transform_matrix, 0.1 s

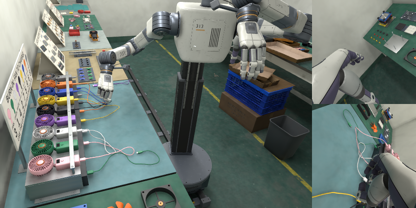R 238 -509 133, 9 -27 -96, 96 28 1, 12, tips 18 28 106, 17 66 108, 6 43 74, -10 40 66, -21 39 60. L 607 -15 498, 0 0 -100, -100 0 0, 96, tips 15 12 123, 21 -106 124, 4 -106 125, -13 -107 122, -28 -104 102. Base. Camera 1285 -321 791, -84 6 -54, 4 100 5
right matrix: -0.271 0.959 0.086 0.238 0.919 0.285 -0.272 -0.509 -0.285 0.005 -0.958 0.133; gripper: 0.012; thumb: 0.018 0.028 0.106; index: 0.017 0.066 0.108; middle: 0.006 0.043 0.074; ring: -0.010 0.040 0.066; little: -0.021 0.039 0.060
left matrix: 0.001 -1.000 -0.001 0.607 -1.000 -0.001 -0.001 -0.015 0.001 0.001 -1.000 0.498; gripper: 0.096; thumb: 0.015 0.012 0.123; index: 0.021 -0.106 0.124; middle: 0.004 -0.106 0.125; ring: -0.013 -0.107 0.122; little: -0.028 -0.104 0.102
base: 0.000 0.000 0.000

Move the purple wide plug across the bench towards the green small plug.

right matrix: -0.273 0.959 0.080 0.207 0.924 0.285 -0.257 -0.518 -0.269 0.004 -0.963 0.132; index: 0.017 0.067 0.108; little: -0.021 0.039 0.059
left matrix: 0.001 -1.000 -0.001 0.607 -1.000 -0.001 0.000 -0.015 0.000 0.001 -1.000 0.497
